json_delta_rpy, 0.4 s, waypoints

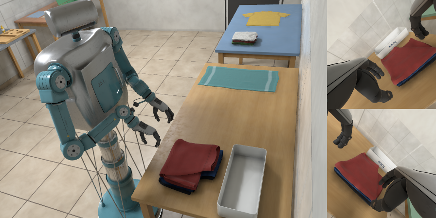R 341 -81 1002, 4 0 -100, 100 0 4, 47, tips 15 16 124, 21 78 125, 4 78 125. L 339 104 1003, 4 0 -100, -100 0 -4, 48, tips 15 -15 124, 21 -78 126, 4 -78 126. Base. Camera 899 -1008 1971, -36 73 -58, 93 35 -13

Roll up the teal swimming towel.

{"right": {"position": {"x": 0.1, "y": 0.7, "z": 0.0}, "rotation": {"roll": -0.1, "pitch": 0.0, "yaw": 0.0}, "thumb": {"thumb_x": 0.1, "thumb_y": -0.3, "thumb_z": 0.0}, "index": {"index_x": 0.0, "index_y": 0.2, "index_z": 0.0}, "middle": {"middle_x": 0.0, "middle_y": 0.1, "middle_z": 0.0}}, "left": {"position": {"x": 0.2, "y": 0.6, "z": -0.2}, "rotation": {"roll": -0.1, "pitch": 0.0, "yaw": 0.0}, "thumb": {"thumb_x": 0.1, "thumb_y": 0.4, "thumb_z": 0.0}, "index": {"index_x": 0.0, "index_y": -0.2, "index_z": 0.0}, "middle": {"middle_x": 0.0, "middle_y": -0.1, "middle_z": 0.0}}, "base": {"forward": 1.1, "left": 54.4, "turn_left": -0.1}}
